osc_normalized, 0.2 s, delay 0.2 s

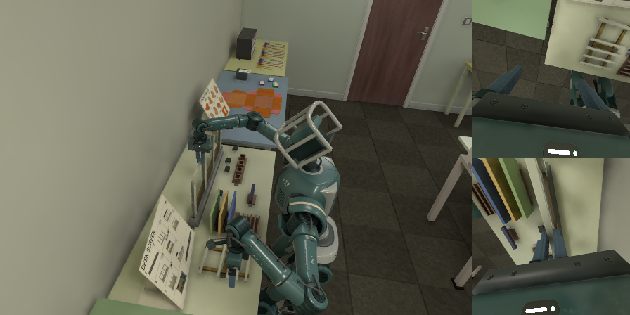R 551 -214 318, 0 0 -100, 100 0 0, 11. L 269 419 353, 0 0 -100, 0 -100 0, 110. Base. Camera 200 1132 1342, 10 -81 -58, -99 -16 5

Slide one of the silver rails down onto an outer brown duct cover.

[-0.003, 0.005, -0.007, 0.000, 0.000, 0.000, 1.00, 0.000, 0.000, 0.000, 0.000, 0.000, 0.000, -1.00, 0.000, 0.000, 0.000]
